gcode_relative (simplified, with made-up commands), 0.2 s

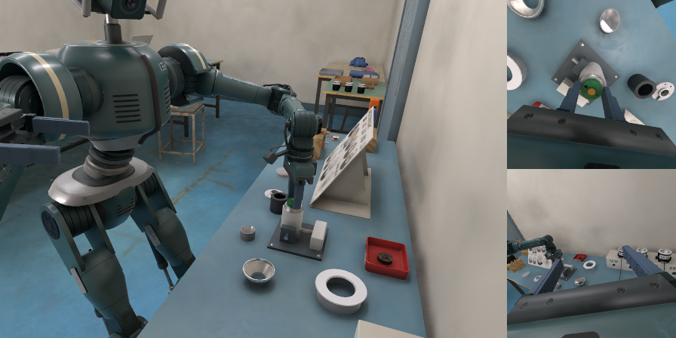R 336 -337 401, 77 63 -7, 63 -77 5, 110. L 468 172 120, 0 0 -100, -66 75 0, 39. Base. Camera 763 -585 566, -45 79 -41, 86 51 5

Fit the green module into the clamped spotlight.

T2 G91 G1 X0.0 Y0.0 Z0.0 A0.0 B0.0 C0.0 S51.9
